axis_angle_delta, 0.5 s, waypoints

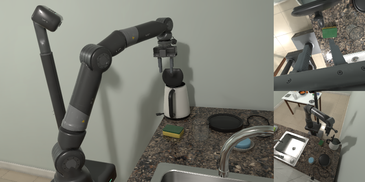R 356 491 317, -1 -1 -100, 100 -2 -1, 46. Camera 669 -656 657, -37 86 -35, 93 35 -10

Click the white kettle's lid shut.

position: 1.5 9.7 -5.1; rotation: 0.89 -0.19 -0.41 0.2
